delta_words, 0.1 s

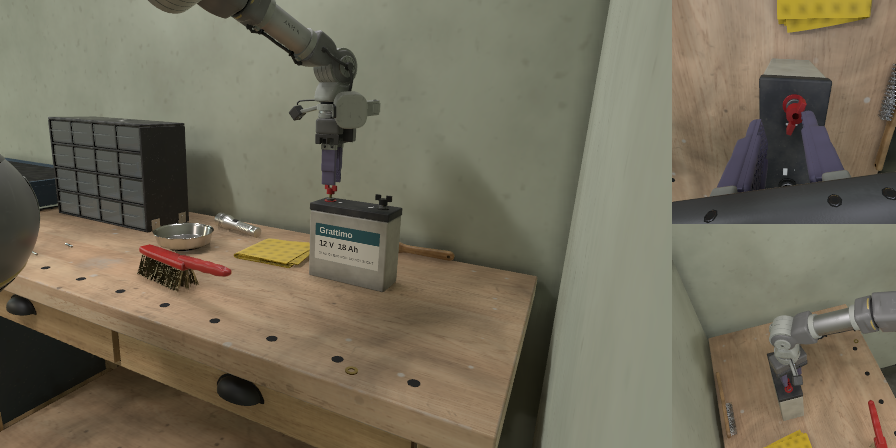R -3 154 969, 0 100 0, 25 0 97, 34. Camera 375, 1 26 97, 100 -4 0

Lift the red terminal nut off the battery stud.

R left 1 down 2 away 11 tipaway 0
